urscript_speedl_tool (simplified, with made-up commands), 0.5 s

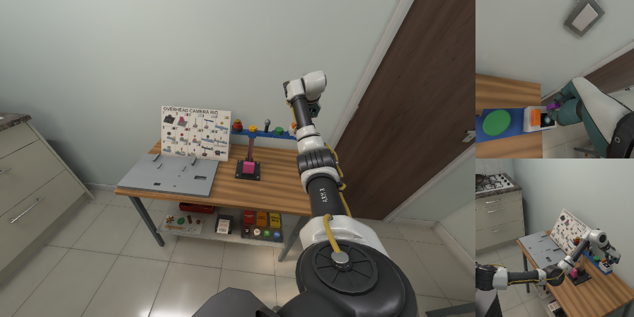R 323 335 699, 0 100 0, 56 0 83, 0, tips 14 36 125, 16 57 126, 7 43 74, -10 40 66, -21 39 59. Base. Head -41 36. Camera 645, 3 63 77, 100 -5 0

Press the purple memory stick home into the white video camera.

speedl(in_tool([0.001, 0.000, -0.015, 0.00, 0.00, 0.00]), a=5)
rq_move(255)
set_thumb([0.001, 0.004, -0.001])
set_index([-0.001, -0.003, -0.001])
set_middle([0.000, 0.000, 0.000])
set_ring([0.000, 0.000, 0.000])
set_little([0.000, 0.000, 0.000])
set_base([0.000, 0.000, 0.000])
set_head([0.00, 0.00])
